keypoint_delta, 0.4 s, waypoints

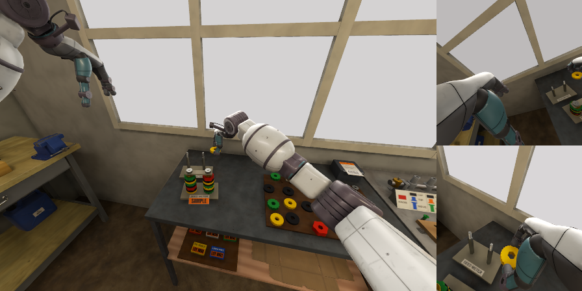R -18 469 728, -29 96 -3, -9 0 100, 30, tips 24 23 137, 24 93 139, 9 55 80. L -399 132 540, 0 100 0, 7 0 -100, 119, tips 22 14 152, 30 -130 154, 6 -130 154. Base. Camera 661, 0 52 86, 100 0 0

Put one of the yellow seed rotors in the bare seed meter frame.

R351510529503502523505500493t501509498i501491498m500500499 L500500500499500500499499500 B500500500
